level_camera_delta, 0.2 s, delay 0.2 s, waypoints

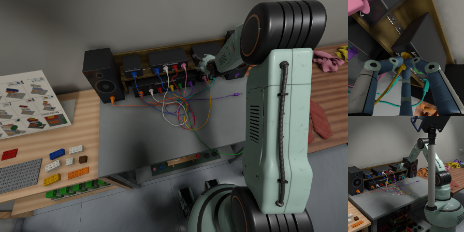R 171 550 707, -10 56 82, 83 -41 38, 8, tips 0 -15 146, 5 2 145, -13 8 147. Base. Head -15 58. Camera 714, 0 85 53, 100 0 0

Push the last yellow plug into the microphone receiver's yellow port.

R501500497500500500511t500495500i505503500m496502500 B499500500 E501500
